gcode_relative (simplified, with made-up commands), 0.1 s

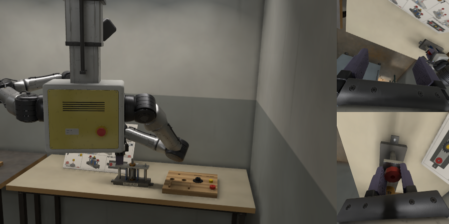R 376 -124 122, 0 0 -100, 100 8 0, 31. L 489 150 384, 0 0 -100, 0 -100 0, 94. Base. Camera -1367 -161 760, 97 -12 -20, -12 -99 3

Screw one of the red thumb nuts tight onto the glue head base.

T1 G91 G1 X0.0 Y0.0 Z0.0 A0.0 B0.0 C0.3 S40.7
